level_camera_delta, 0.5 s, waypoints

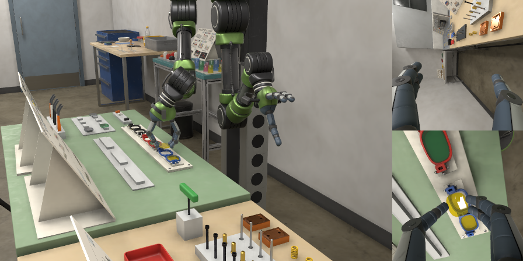R -123 495 1443, -1 100 1, 99 0 16, 33, tips 0 -25 145, 12 23 147, -12 26 146. L 242 343 1186, 23 31 -92, -8 95 30, 126, tips 0 75 145, 12 -74 147, -12 -74 147. Base. Camera 1429, -1 30 95, 100 2 0

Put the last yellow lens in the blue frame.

R505507495499500500486t500508498i500494498m500493498 L500500500i500500500m500500500 B500500500
